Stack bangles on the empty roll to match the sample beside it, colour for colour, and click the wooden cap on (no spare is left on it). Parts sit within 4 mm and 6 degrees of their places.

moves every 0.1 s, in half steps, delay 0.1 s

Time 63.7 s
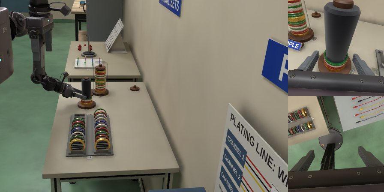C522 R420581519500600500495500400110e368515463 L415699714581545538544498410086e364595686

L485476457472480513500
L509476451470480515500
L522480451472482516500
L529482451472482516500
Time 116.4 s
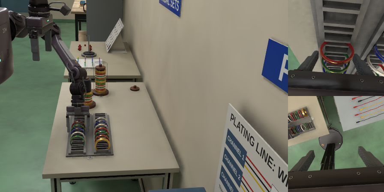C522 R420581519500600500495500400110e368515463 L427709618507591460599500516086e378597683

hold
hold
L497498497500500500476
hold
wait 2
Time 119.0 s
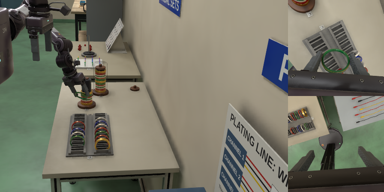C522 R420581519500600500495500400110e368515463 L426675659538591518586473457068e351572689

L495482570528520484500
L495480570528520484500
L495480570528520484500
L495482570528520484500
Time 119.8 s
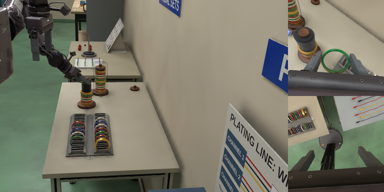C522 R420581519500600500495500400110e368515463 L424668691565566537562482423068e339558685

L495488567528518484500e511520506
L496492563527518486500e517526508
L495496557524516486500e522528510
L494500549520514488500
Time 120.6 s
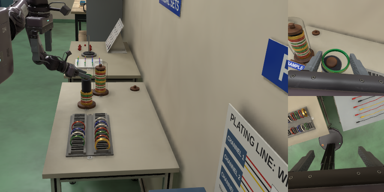C522 R420581519500600500495500400110e368515463 L423667716583541537541500409068e346566688

hold
hold
hold
L497508497502500501500
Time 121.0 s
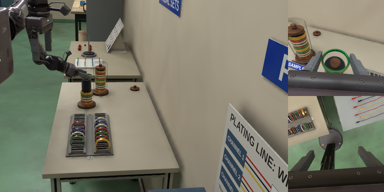C522 R420581519500600500495500400110e368515463 L423667718583541538541500409068e347567688

L497520497
L497530497
L498536499
L498544499
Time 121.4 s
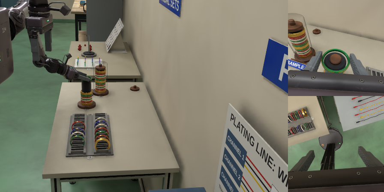C522 R420581519500600500495500400110e368515463 L423673717583541538541501409068e350570688

L497552497
L497554497
L497552497
L497540497
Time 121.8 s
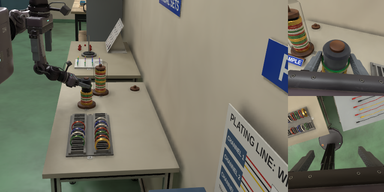C522 R420581519500600500495500400110e368515463 L423685718583541538541501409068e358581689

L497528497500500500518
L497514497
hold
hold
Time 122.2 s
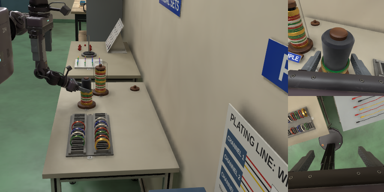C522 R420581519500600500495500400110e368515463 L423690717583541538541500409082e362587688

L498498499
hold
hold
L470494486
L443492469497498503500
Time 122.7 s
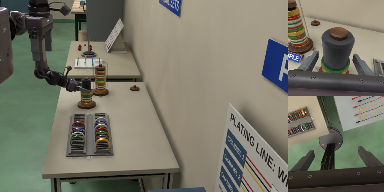C522 R420581519500600500495500400110e368515463 L422690717583541538541500409086e362588688

L442492454488490508500
L461492440478484511500
L492492430474482513500
L519494425473482514500
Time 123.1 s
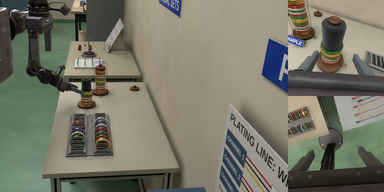C522 R420581519500600500495500400110e368515463 L412689706577551539549493413086e358581689

L532496425472482513500
L535496425473482514500
L533496427473482514500
L533496427473482514500
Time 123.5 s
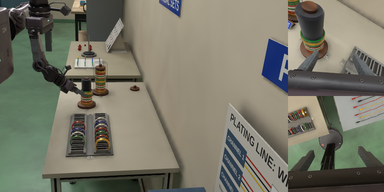C522 R421581519500600500495500400110e368515463 L419688690565566537562482424086e352573689

L532498425473482514500
L533500424472482516500
L533500424472482516500
L532500425473482514500
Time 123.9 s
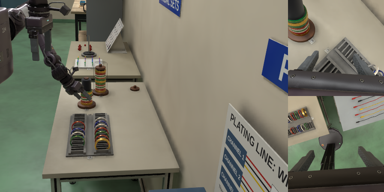C522 R420581519500600500495500400110e368515463 L427688674552580530574475438086e352573689

L532502425472482516500
L532502425473480517500
L532502425475480516500
L530502424473482514500
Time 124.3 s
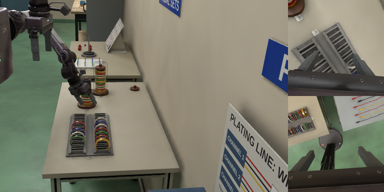C522 R420581519500600500495500400110e368515463 L435689657539590519585473455086e361579689

L530500424472482516500
L530500424473480517500
L530500424475480516500
L531500423473482514500
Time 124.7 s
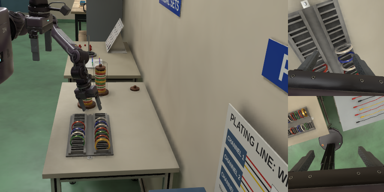C522 R420581519500600500495500400110e368515463 L442689641527596505593476473086e375587686

L533500424473482514500
L533502424473482514500
L531502423473482514500
L531504423473482514500
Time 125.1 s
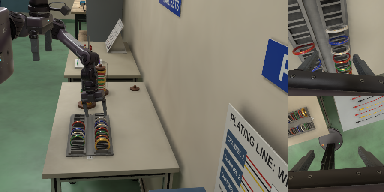C522 R420581519500600500495500400110e368515463 L450690625516598488598483491086e386593680

L530514427474482513500
L527524432474482513500
L520536447476482511500
L514546463480484509500
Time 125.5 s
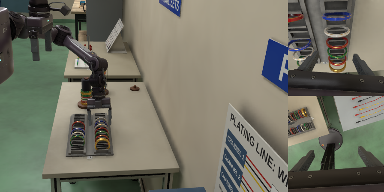C522 R420581519500600500495500400110e368515463 L457694609509595470599493508086e395599673

L508550478484490507500
L502548488488492506500
L499542494
L498534496
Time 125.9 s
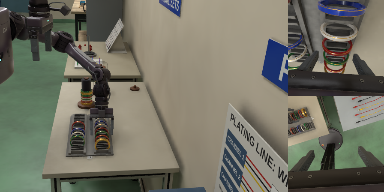C522 R420581519500600500495500400110e368515463 L459705605506592460599501516086e398606668

L498520499
hold
hold
hold
hold
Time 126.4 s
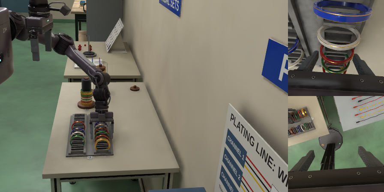C522 R420581519500600500495500400110e368515463 L459709605506592460599500516086e399609666

L498498499500500500476
hold
hold
hold
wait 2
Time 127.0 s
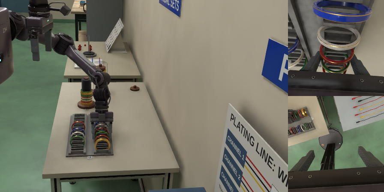C522 R420581519500600500495500400110e368515463 L459709605506592460599500516068e399609666

L498494499
L498472499500500500492
L497446500501502498500
L497428500511508493500
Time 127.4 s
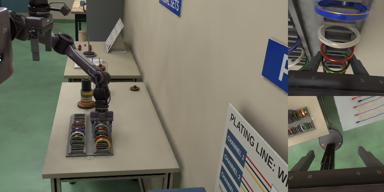C522 R420581519500600500495500400110e368515463 L459707605506592460599500516068e398608667

L495424506522514489500
L491424524527518486500
L486428543528520487500e495454522
L480442561528520487500
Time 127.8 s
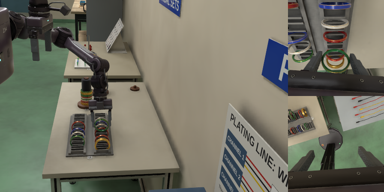C522 R420581519500600500495500400110e368515463 L458691607511595472599491506068e397600672

L475458572530520485500
L472472580528520484500
L472478583528520484500
L473482581530520485500
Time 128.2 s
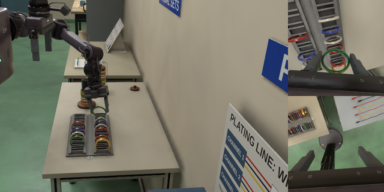C522 R420581519500600500495500400110e368515463 L454681623519598491597480488068e390592679

L472482580530518485500
L472484580528518484500
L472484580527520486500
L470482581528520487500
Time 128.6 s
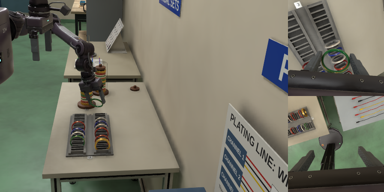C522 R420581519500600500495500400110e368515463 L448677641530595509591474469068e377586685

L470482581528520484500
L472482580528518484500
L472482580528518484500
L473482578528520484500
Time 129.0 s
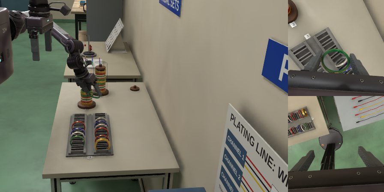C522 R420581519500600500495500400110e368515463 L442674660542588523582473450068e361578689

L473484578528520484500e425456494
L473482578529520483500
L473480578529520483500
L472482580528520484500
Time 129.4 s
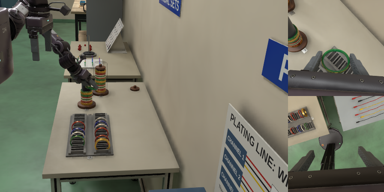C522 R420581519500600500495500400110e368515463 L436670678556576534571477433068e345568688

L473482581528520484500
L472484580529520483500
L471488577529520483500
L474492571527518486500
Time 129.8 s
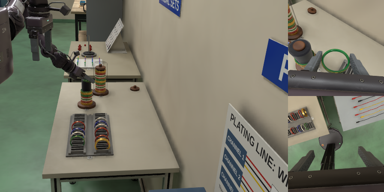C522 R420581519500600500495500400110e368515463 L430667696570561539557486419068e341561686

L477496564524516486500
L481498556521514486500
L482502547519512489500
L484502539512508494500
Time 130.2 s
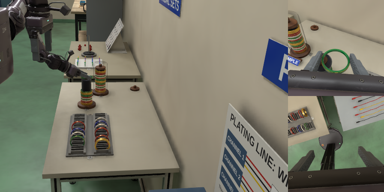C522 R420581519500600500495500400110e368515463 L425667711580546539545496411068e345564687

L486502530505504497500
L490500515
L495498503501500498500
hold
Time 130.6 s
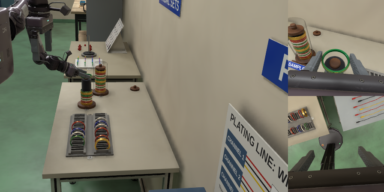C522 R420581519500600500495500400110e368515463 L423668718583541538541500409068e347566688

hold
L500508497
L500520497
L498528499
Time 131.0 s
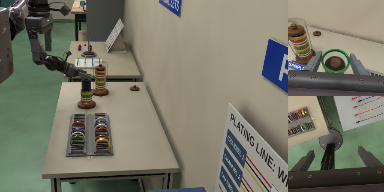C522 R420581519500600500495500400110e368515463 L423668718583541538541500409068e348567688

L498534499
L498540499502500501500
L497546497
L497548497
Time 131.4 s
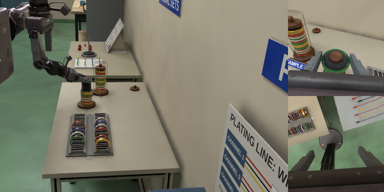C522 R420581519500600500495500400110e368515463 L423676718583541538541501409068e353574689

L497546497
L497538497
L497526497500500500518
L498512499
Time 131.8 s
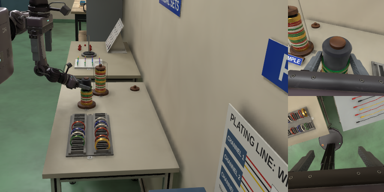C522 R420581519500600500495500400110e368515463 L423686718583541538541501409068e360584688

L496502499
hold
L497498497
hold
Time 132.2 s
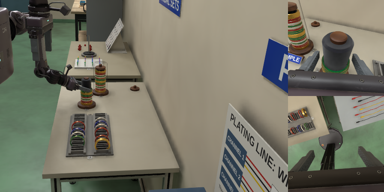C522 R420581519500600500495500400110e368515463 L423688718583541538541501409086e361586688

hold
hold
L470496486500498500500
L443496472496496502500
L440496462487492507500
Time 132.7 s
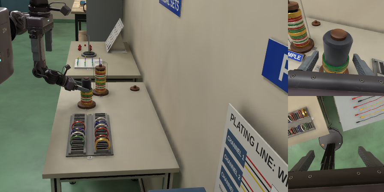C522 R421581519500600500495500400110e368515463 L419688716582542538542501409086e360586688

L454496458478484511500
L476498450474482513500
L492498443473482514500
L503498438473482514500
